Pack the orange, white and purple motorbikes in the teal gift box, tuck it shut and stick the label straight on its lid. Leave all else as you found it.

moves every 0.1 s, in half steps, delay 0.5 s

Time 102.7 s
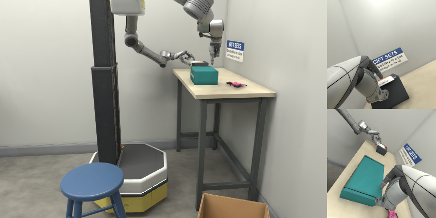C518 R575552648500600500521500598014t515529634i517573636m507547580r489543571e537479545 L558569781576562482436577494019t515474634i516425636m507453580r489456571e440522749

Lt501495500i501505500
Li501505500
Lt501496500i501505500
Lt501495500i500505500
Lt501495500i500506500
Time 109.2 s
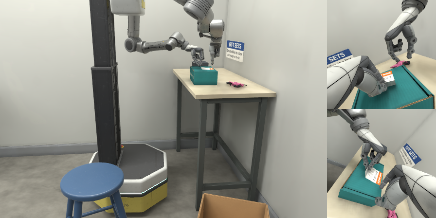C518 R575552647500600501521500598014t515529634i517573636m507547580r489543571e537479545 L561559672528593474404526490000t517460634i520450634m507452568r488453560e447531725

L500500504i500503499
hold
hold
L500496500
L506484501500500496500
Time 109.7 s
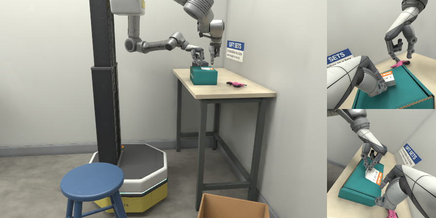C518 R575552647500600501521500598014t515529634i517573636m507547580r489543571e537479545 L561559672528593474404526490000t517460635i518448635m507452569r489454561e447531725

L514470500501500490500
L518464500499500488500
L518466500499502488500t501494498i501505498
L516468500500500486500
L512468499500498486500
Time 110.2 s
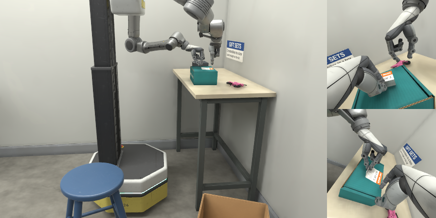C518 R575552647500600500521500598014t515529634i517573636m507547580r489543571e537479545 L562558673529592474404527490000t517460634i518447635m507452570r489454562e447531725

L508470501498496486500e495502489
L506472501496494483500e493500495
L504472500494492481500i501506498e494500499
L502474500494492481500e494500501
L502476502496492483500t501494498i501507497e493500495
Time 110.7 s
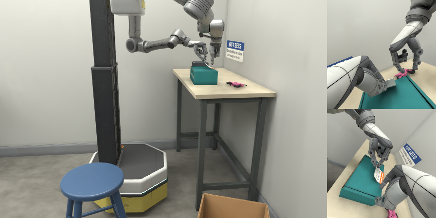C518 R575552647500600500521500598014t515529634i517573636m507547580r489543571e537479545 L567550673538589474408537490000t517459634i518447635m507452570r489454562e449532724

L504476500496494485500t501492498i501509497m500500499r500500499e493500489
L502486500497496490500t501495499i501505498e497500492
Le500500496
Lm500500501r500500501
hold
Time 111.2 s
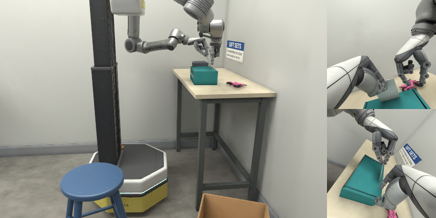C518 R575552647500600500521500598014t515529634i517573636m507547580r489543571e537479545 L570541673555580474416551482000t517460634i519447635m507452570r489454562e446532723

hold
hold
L496498500
hold
hold
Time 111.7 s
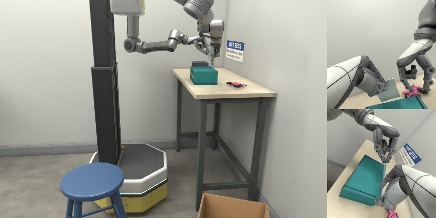C518 R575552647500600500521500598014t515529634i517573636m507547580r489543571e537479545 L571540673558577474419555479000t517460634i519447635m507452570r489454562e445532721

L498498500
hold
hold
L488512503500500496500e489498507
L477528505501500492500e475496511
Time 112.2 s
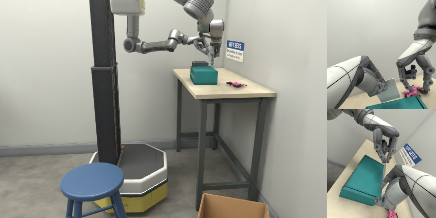C518 R575552647500600501521500598014t515529634i517573636m507547580r489543571e537479545 L570539673558577474419555479000t517460634i519447635m507452570r489454563e445532721

L473532505500500498500t501494498i501507497
L475528503500502504500t501495499i501506498
L478526501499502510500
L480526500500500516500e497498506
L480526500499500522500e507500509
L482526500499500524500t501494498i501507497e518500518
L488528501501500524500t501493498i501508497m500500499r500500499e528500521
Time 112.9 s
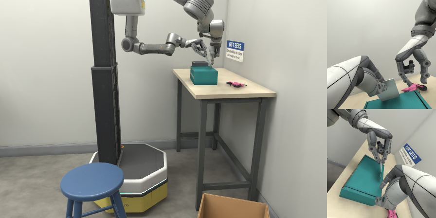C518 R575552647500600500521500598014t515529634i517573636m507547580r489543571e537479545 L566545673560576474420556480000t517459634i519447635m507452570r489454563e439531723

L492528501501500526500t501491497i501510496e534500518
L496526500499500526500t501490497i501511496m500500498r500499498e537502514
L500522500499500522500t501488496i502512495e537502512
L500512500501500512500t501487495i502513494
L498502500502500504500t501487495
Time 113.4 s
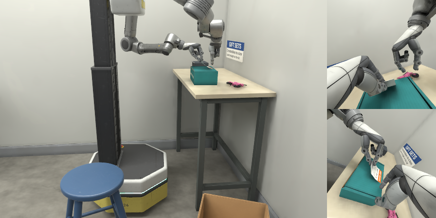C518 R575552647500600501521500598014t515529634i517573636m507547580r489543571e537479545 L561553673546585474411541480000t517460635i519447635m507452570r489454562e441530726

Lt501489496i502511495
Lt500494498i501506497
R497500506 Lt500495499i501505498
R499506528 L500498502500502500500t500495499m500500501r500501501
R500512554 L500498504500504500500t500495499m500500502
